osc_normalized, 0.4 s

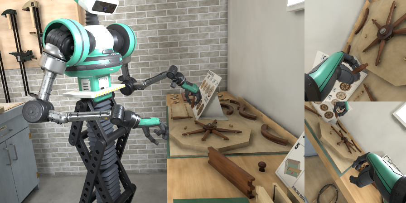R 367 -102 946, 36 20 -91, 58 71 39, 26, tips 15 26 124, 24 67 125, 6 67 125, -10 40 66, -21 39 60. L 384 344 998, -6 34 -94, -98 -19 0, 15, tips 15 -32 124, 24 -62 125, 6 -61 125, -10 -41 59, -22 -41 54. Base. Camera 775 -974 1344, -43 87 -23, 90 43 -7

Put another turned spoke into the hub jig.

[0.000, 0.000, 0.000, 0.000, 0.000, 0.000, 0.46, 0.000, 0.000, 0.000, 0.000, 0.000, 0.000, 0.000, 0.000, 0.000, 0.000, 0.000, 0.000, 0.000, 0.000, 0.000, 0.095, -0.159, -0.003, -0.011, -0.005, 0.442, 1.00, 0.000, 0.000, 0.000, 0.000, 0.000, 0.000, 0.000, 0.000, 0.000, 0.000, 0.000, 0.000, 0.000, 0.000, 0.000, 0.000, 0.000, 0.000]
